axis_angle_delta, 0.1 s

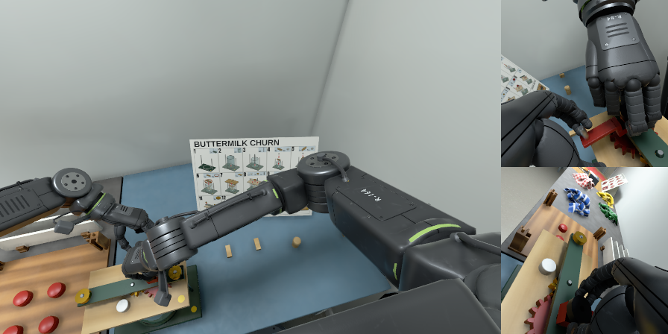R 319 168 242, 0 -1 -100, 32 95 -1, 26, tips 11 21 104, 20 60 105, 5 59 105, -8 34 53, -18 33 48. L 388 187 245, -47 1 -88, 1 100 0, 40, tips 12 -13 104, 20 -65 106, 6 -66 106, -8 -33 55, -18 -33 50. Base. Camera 127 -16 809, 60 -16 -79, -25 -97 0

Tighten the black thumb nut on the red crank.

right position: 0.2 -0.1 0.1; rotation: 0.00 0.02 1.00 33.5; gripper: 3.1; thumb: 0.0 -0.3 0.0; index: 0.0 0.4 0.0; middle: 0.0 0.5 0.0; ring: 0.0 0.0 0.0; little: 0.0 0.0 0.0
left position: 0.0 0.0 0.0; gripper: 4.0; thumb: 0.0 0.0 0.0; middle: 0.0 0.0 -0.1; little: 0.0 0.0 0.0
base: 0.0 0.0 0.0
